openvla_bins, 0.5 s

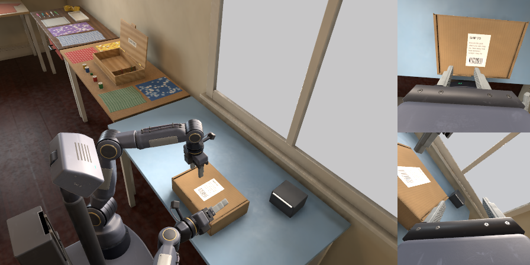R 66 266 1025, 72 -33 61, 44 -46 -77, 90. L -9 160 1206, 4 74 67, 57 54 -62, 50. Base. Camera 1070, 3 -78 -63

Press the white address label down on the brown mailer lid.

128 128 128 128 128 128 209 90 96 137 135 140 126 233 128 128 128
